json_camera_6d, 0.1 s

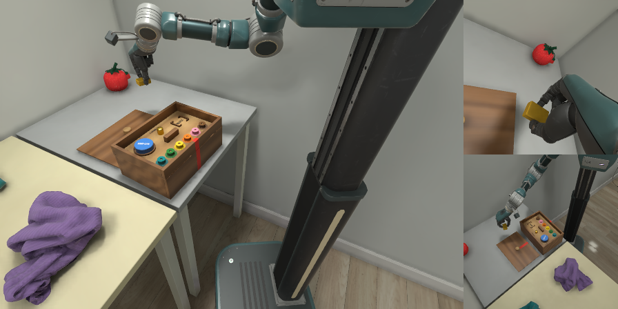R -304 -260 838, -3 73 68, -62 -54 56, 13, tips 15 26 124, 16 64 125, 6 45 63, -10 42 56, -22 41 51. Base. Camera 550, 3 -74 -67
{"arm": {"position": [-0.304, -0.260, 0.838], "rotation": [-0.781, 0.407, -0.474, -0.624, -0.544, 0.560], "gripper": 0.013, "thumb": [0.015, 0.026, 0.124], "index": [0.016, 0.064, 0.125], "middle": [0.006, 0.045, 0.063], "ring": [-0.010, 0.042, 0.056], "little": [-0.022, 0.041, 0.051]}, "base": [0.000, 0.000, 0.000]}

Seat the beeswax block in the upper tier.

{"arm": {"position": [-0.263, -0.228, 0.813], "rotation": [-0.699, 0.468, -0.541, -0.715, -0.484, 0.505], "gripper": 0.000, "thumb": [0.016, 0.038, 0.121], "index": [0.017, 0.053, 0.122], "middle": [0.006, 0.045, 0.063], "ring": [-0.010, 0.042, 0.056], "little": [-0.021, 0.041, 0.052]}, "base": [0.000, 0.000, 0.000]}
